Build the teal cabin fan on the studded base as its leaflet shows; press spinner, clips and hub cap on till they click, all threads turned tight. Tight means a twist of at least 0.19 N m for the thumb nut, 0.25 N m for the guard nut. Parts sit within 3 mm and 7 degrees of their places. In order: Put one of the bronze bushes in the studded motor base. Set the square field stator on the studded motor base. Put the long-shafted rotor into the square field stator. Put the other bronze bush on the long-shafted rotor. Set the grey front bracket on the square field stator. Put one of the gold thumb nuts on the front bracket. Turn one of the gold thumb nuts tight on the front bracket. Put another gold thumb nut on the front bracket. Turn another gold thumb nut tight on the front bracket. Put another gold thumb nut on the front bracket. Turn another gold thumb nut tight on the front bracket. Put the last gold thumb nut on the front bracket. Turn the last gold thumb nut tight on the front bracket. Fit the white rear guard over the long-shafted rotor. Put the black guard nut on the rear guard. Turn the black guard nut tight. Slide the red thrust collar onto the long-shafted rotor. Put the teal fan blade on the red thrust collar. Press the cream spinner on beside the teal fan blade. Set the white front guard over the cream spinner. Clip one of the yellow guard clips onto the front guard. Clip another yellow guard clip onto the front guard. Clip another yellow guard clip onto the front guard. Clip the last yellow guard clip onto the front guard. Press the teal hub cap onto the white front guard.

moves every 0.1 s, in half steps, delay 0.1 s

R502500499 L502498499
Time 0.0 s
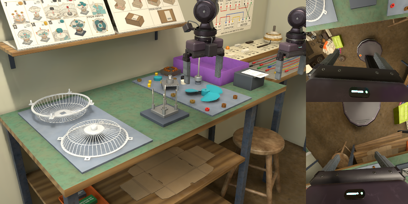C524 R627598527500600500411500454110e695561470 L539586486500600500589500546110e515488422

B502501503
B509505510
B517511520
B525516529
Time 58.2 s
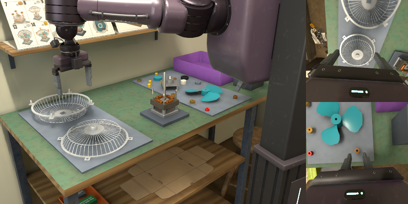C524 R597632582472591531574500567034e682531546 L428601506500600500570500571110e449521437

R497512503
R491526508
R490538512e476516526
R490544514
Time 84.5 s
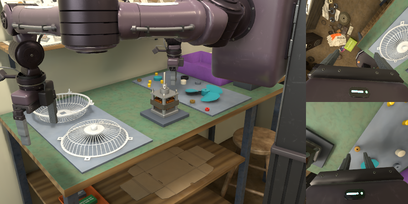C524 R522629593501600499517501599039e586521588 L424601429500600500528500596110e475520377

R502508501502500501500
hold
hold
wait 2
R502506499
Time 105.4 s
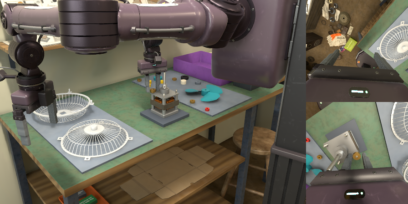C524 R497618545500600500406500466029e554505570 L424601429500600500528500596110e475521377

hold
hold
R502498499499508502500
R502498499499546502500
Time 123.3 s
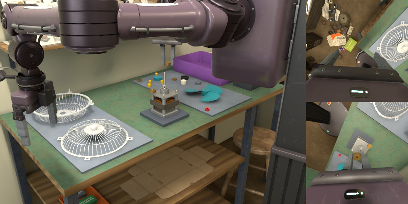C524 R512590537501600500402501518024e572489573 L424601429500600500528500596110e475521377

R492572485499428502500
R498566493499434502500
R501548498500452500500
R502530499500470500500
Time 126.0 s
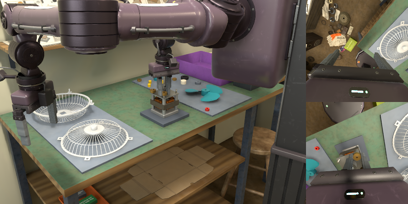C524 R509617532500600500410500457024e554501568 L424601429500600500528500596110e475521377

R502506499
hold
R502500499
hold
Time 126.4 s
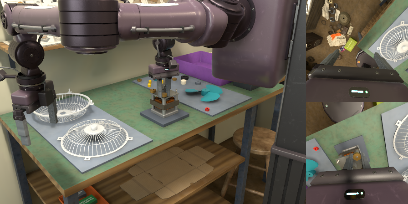C524 R508619532500600500410500457024e554502568 L424601429500600500528500596110e475521377

R502500499500506500500
R502500499500544500500
R502500499500584500500
R502500499500600500500
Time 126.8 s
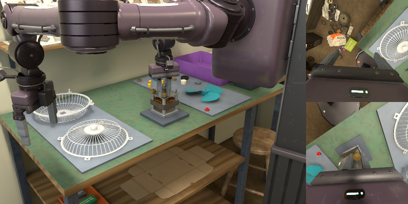C524 R508619532500600500402500479024e554503569 L424601429500600500528500596110e475521377

R502500499500602500500
R502500499500604500500
R502500499500604500500e502524509
R502500499500602500500
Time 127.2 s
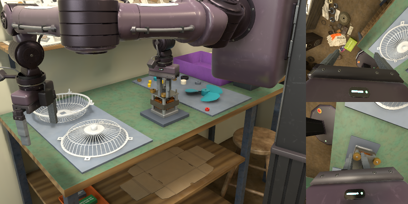C524 R509619532500600500416500555024e556509573 L424601429500600500528500596110e475521377

R502500499500604500500
R502500499500604500500
R502500501500604500500
R502500501500604500500e504522507
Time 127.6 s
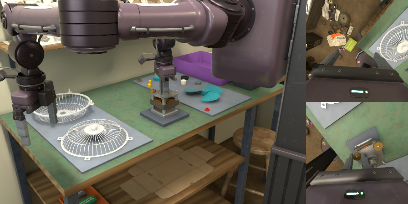C524 R509619532500600500480500598024e557514575 L424601429500600500528500596110e475521377

R502500501500602500500
R502500501500602500500
R502500501500602500500
R502500501500602500500e503520505
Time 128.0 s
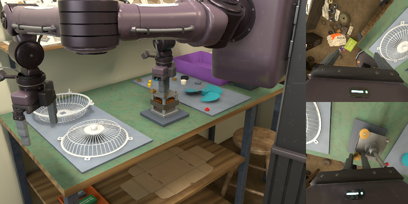C524 R509619532500600500556500583024e559520577 L424601429500600500528500596110e475521377

R502502501500602500500
R502502501500604500500e498502499
R502502501500604500500e495494496
R502502501500602500500
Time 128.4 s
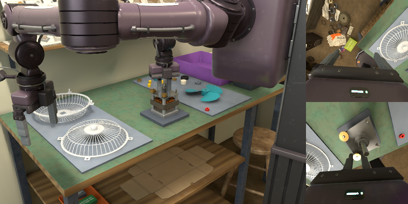C524 R509619532500600500598500518024e559523578 L424601429500600500528500596110e475521377

R502502501500602500500e498502499
R502502501500602500500e495496496
R502502501500602500500e498506499
R502502501500602500500e495500496
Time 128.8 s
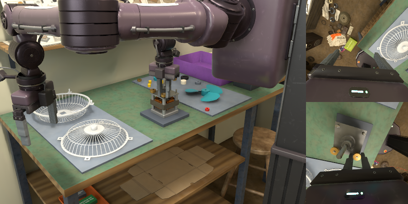C524 R508619532500600500582500443024e559523578 L424601429500600500528500596110e475521377

R504502501500602500500
R504502501500602500500e498500499
R504502501498604499500e497490497
R504502501498602499500
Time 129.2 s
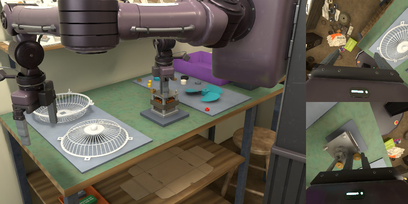C524 R508619532500600500517500401024e559523578 L424601429500600500528500596110e475521377

R504502501500594500500
R504502501500558500500
R502502499500520500500
hold
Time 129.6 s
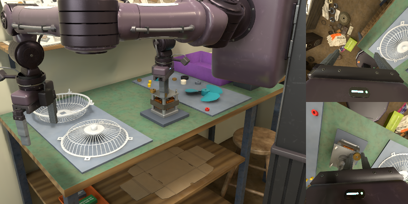C524 R508619532500600500462500407024e560525578 L424601429500600500528500596110e475521377

hold
R504502501500498500510
R504502501500498500507
hold
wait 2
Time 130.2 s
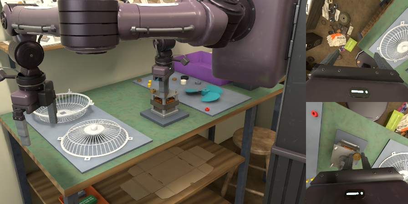C524 R508619532500600500462500408032e560525578 L424601429500600500528500596110e475521377

R502500499
R502500499498492499500
R502500499498454499500e495490496
R504500501500414500500
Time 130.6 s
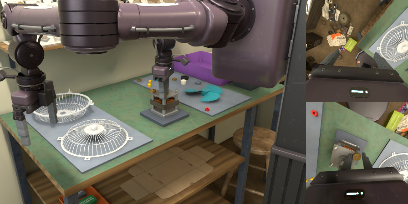C524 R508619532500600500464500407031e559525578 L424601429500600500528500596110e475521377

R504500501500398500500e493478494
R502500501498396499500
R502500501500396500500
R502498501499394502500e491474489
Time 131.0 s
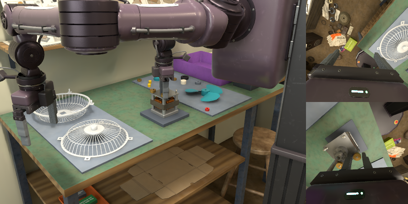C524 R509619532500600500534500406031e558520577 L424601429500600500528500596110e475521377

R502498501500394500500
R504498499500396500500
R504498499500396500500e494476492
R504498501499394502500
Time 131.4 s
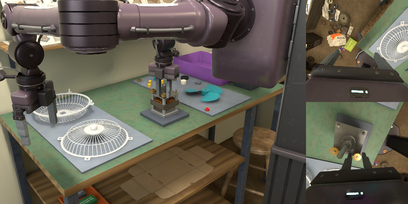C524 R508619532500600500592500460031e557515576 L424601429500600500528500596110e475521377

R502498501500394500500
R502498501500396500500e490474485
R502498501500396500500
R504498499500396500500
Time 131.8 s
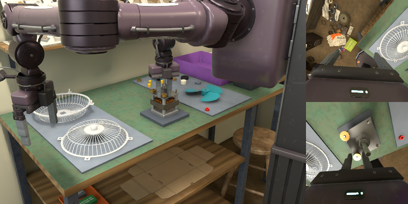C524 R508619532500600500592500540031e556509573 L424601429500600500528500596110e475521377

R504498499498396501500e492472483
R502498501498396501500
R502498501500396500500
R504498501500396500500e494494492
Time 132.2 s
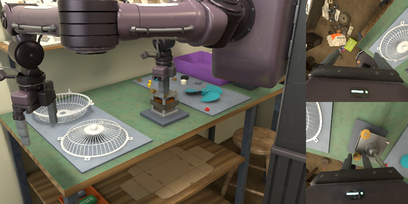C524 R508619532500600500535500594031e554503570 L424601429500600500528500596110e475521377

R504498501499394502500e500500500
R504498501499394502500e499504502
R502498501500396500500
R502498501500396500500e495502496
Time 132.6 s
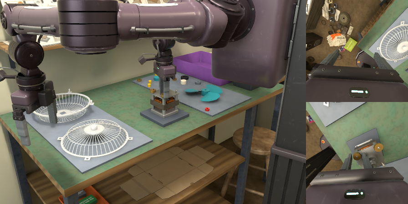C524 R509618532500600500456500590031e554502569 L424601429500600500528500596110e475520377

R502498499499396502500e498506499
R504498499499396502500e501504502
R504498501500394500500
R502498501500394500500e495502496
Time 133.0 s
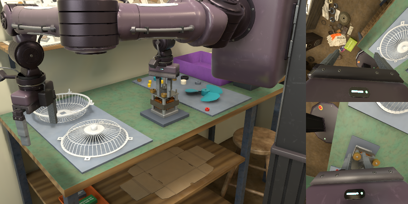C524 R509618532500600500405500530031e554501569 L424601429500600500528500596110e475521377

R500498500500396500500
R502500501500404500500
R504498501500440500500
hold
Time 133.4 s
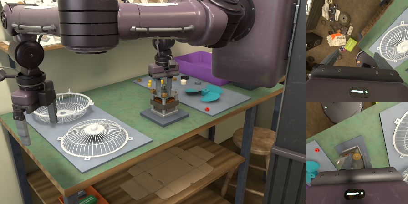C524 R508618532500600501412501453031e553499566 L424601429500600500528500596110e475521377

R504498501500498500500
R502500501500500500469
hold
hold
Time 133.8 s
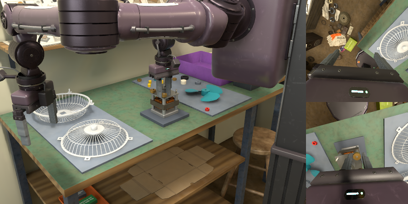C524 R508618532501600500416501446031e553498566 L424601429500600500528500596110e475521377

R504498501
R502498501499508502500
R502498501499546502500
R502498501500588500500
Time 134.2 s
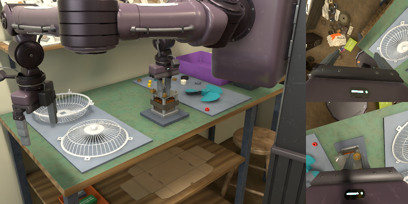C524 R509618532500600500412500452022e553499566 L424601429500600500528500596110e475521377

R502498501500604500500
R502498501500606500500
R502498501500608500500
R502498501500608500500e504526514
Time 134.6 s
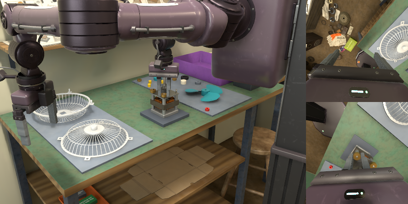C524 R509618532500600500404500529022e555505571 L424601429500600500528500596110e475521377

R502498501500608500500
R502498501500608500500
R502498501500608500500
R502498501500608500500e502524507
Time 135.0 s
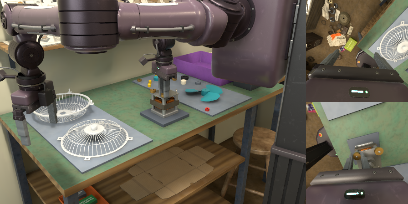C524 R508618532500600500457500590022e557511574 L424601429500600500528500596110e475520377

R502498501500608500500
R502498501500606500500
R502500501500606500500
R502500501500608500500e499520502
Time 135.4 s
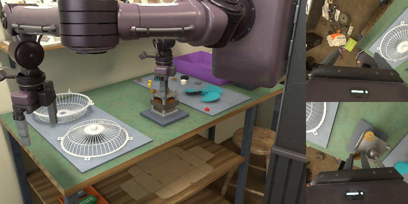C524 R509618532500600500538500593022e558517577 L424601429500600500528500596110e475521377

R502500501500608500500
R502500501500608500500
R502500501500608500500
R502500501500608500500e495500496
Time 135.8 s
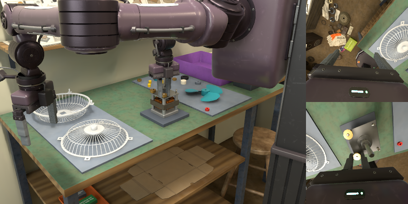C524 R509618532500600500594500534022e559522578 L424601429500600500528500596110e475521377

R502500501500608500500
R502500501500606500500e498504499
R502500501500608500500e495492496
R502500501500608500500
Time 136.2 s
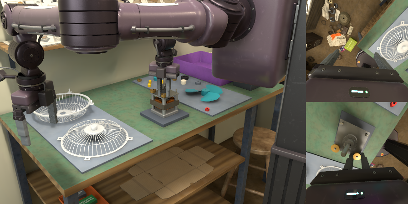C524 R509618532500600500588500453022e560523578 L424601429500600500528500596110e475520377

R502500501500608500500e495500496
R502500501500608500500e495494496
R502500501500608500500
R502500501500606500500e501520502
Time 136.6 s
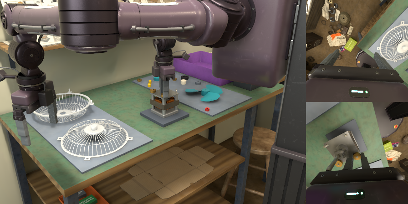C524 R509618532500600501525501403022e559522578 L424601429500600500528500596110e475520377

R502500501500606500500
R502500501500600500500e500516500
R502500501500562500500
R502500501500522500500
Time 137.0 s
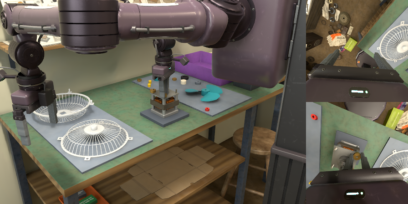C524 R509618532500600501452501412022e560526579 L424601429500600500528500596110e475521377

hold
hold
R502500501500498500510
R502500501500498500509
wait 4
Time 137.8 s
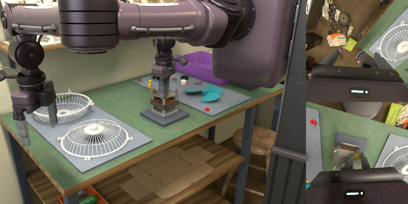C524 R509618532500600500448500415022e560527579 L424601429500600500528500596110e475521377

hold
hold
R504498499500492500500
R504498499500454500500e492468493
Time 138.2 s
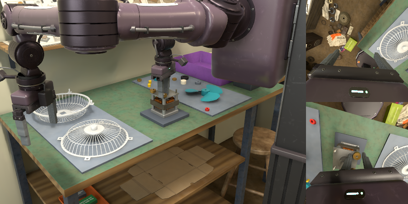C524 R508619532500600500449501414031e560527579 L424601429500600500528500596110e475521377

R504498499500412500500
R502498499500396500500e490468491
R502500499498392499500
R504500501500392500500
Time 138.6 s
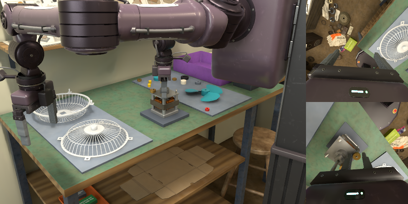C524 R508618531500600500511500401031e558520577 L424601429500600500528500596110e475521377

R503498503499392502500e494478492
R504498501499392502500
R502498499500394500500
R502500499500394500500
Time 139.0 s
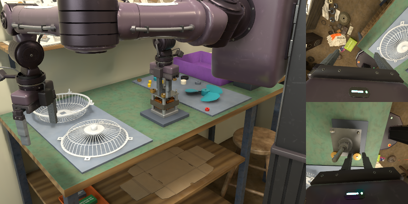C524 R509619532500600500581500442031e558515576 L424601429500600500528500596110e475520377

R502498501500392500500
R504498501500392500500
R502498501499392502500
R504500501499392502500e492474485
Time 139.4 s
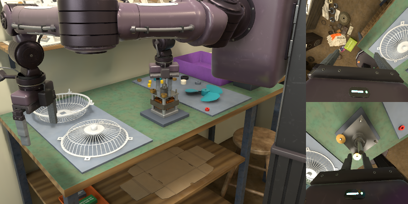C524 R509619532500600500598500521031e556511574 L424601429500600500528500596110e475520377

R504500501500394500500
R502498501500394500500
R502498501499392502500e491472481
R502498501499392502500
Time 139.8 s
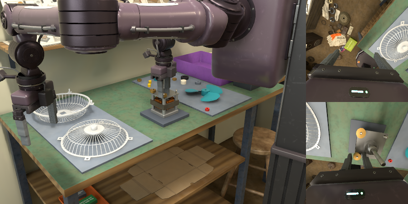C524 R508619532500600500550500586031e555505571 L424601429500600500528500596110e475520377

R504498499500394500500e493490490
R504498499500394500500e498506501
R502500501500392500500
R503500503500392500500e497502497
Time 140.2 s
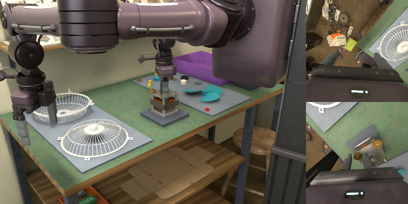C524 R508618531500600500470500595031e554502569 L424601429500600500528500596110e475520377

R502498501500392500500e502510507
R502498499498392499500
R504498501500394500500e498500499
R504500501499394502500
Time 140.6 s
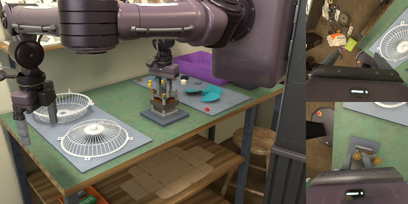C524 R508618532501600500409501542031e554501568 L424601429500600500528500596110e475521377

R504500499499392502500
R502498501500392500500
R502498501500400500500
R502498501500438500500
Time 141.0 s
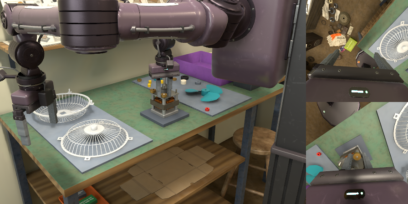C524 R509619532500600500407500462031e553498566 L424601429500600500528500596110e475521377

hold
hold
R504500501500500500469
hold
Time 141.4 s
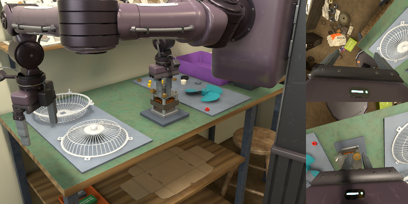C524 R509618532500600500416501446031e552496564 L424601429500600500528500596110e475521377

hold
hold
hold
hold
R502498501500508500500
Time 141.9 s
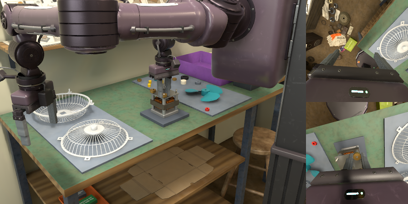C524 R509619532500600500416501446024e552496564 L424601429500600500528500596110e475521377

R502498501500546500500
R502498501500588500500
R502498501500606500500
R502498501500608500500
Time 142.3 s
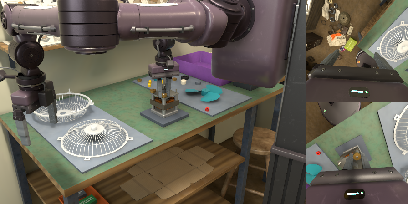C524 R509619532500600500402500478024e553499567 L424601429500600500528500596110e475521377

R502500501500606500500
R502500501500608500500
R502500501500608500500
R502500501500608500500e503526511
